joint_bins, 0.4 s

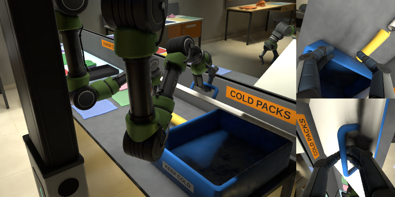R joints -27 -4 138 -23 -79 -161, 481 -90 1226, 33 0 -94, -94 0 -33, 0, tips 0 -7 144, 12 -2 144, -12 -2 144. L joints -1 -6 115 -19 -73 -152, 484 250 1052, 0 0 -100, 88 47 0, 55, tips 0 37 145, 12 -36 146, -12 -35 146. Torso joints 838. Base. Camera -255 -760 1644, 51 75 -42, 82 -58 -4

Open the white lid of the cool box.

131 140 126 131 119 122 0 128 128 128 128 128 128 128 128 128 128 128 128 128 128 128 112 128 128 128 128 128 128 128 128 128 128 128 128 128
